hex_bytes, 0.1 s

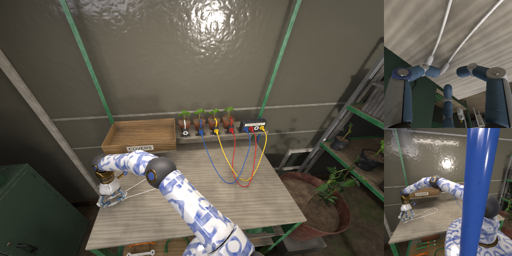R -396 753 368, -7 99 -14, 49 -9 -87, 37, tips 0 -26 133, 23 13 133, -23 13 132. Base. Camera 795, 0 62 79, 100 0 0

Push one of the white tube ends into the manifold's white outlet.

82A800888801800809CA68008008007EC7F68008137F6800800800800
